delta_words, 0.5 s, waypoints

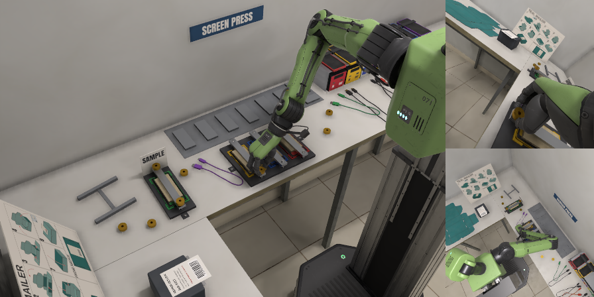R 124 1077 999, -1 100 -1, -85 -1 -53, 17, tips 8 32 123, 24 63 125, 5 64 125, -10 42 56. Base. Camera 1128, 0 70 71, 100 1 0

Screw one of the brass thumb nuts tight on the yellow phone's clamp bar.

R left 1 down 1 near 1 tipaway 1 cw 19 tipright 1 close 16t516533484i497483493m500484493r500501499
